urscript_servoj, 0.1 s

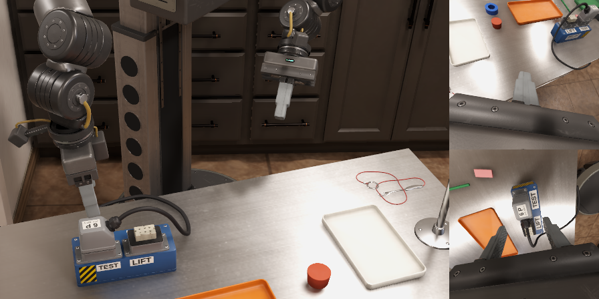R joints -16 116 -18 78 -55 38 39, 353 -727 188, 7 10 -99, -76 65 1, 66. L joints 90 -12 -101 90 -34 -24 -68, 455 -282 163, 26 -72 -64, -94 -34 0, 0. Torso joints 715. Camera 1022 -1336 927, -45 67 -59, 82 57 3
servoj([-0.2851, 2.0303, -0.3217, 1.3527, -0.9540, 0.6653, 0.6881]) # right
rq_move(103) # right
servoj([1.5676, -0.2119, -1.7552, 1.5792, -0.5963, -0.4257, -1.1858]) # left
rq_move(255) # left
set_torso([0.715])

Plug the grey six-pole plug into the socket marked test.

servoj([-0.2784, 2.0522, -0.3244, 1.3445, -0.9690, 0.6922, 0.6806]) # right
